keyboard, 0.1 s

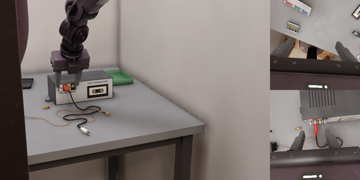R -213 372 1202, -20 88 43, 91 0 41, 52. L -654 124 904, 0 100 0, 71 0 70, 110. Base. Camera 1265, 1 31 95, 100 -2 0

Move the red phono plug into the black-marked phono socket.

R> a1 f8 w4 x27
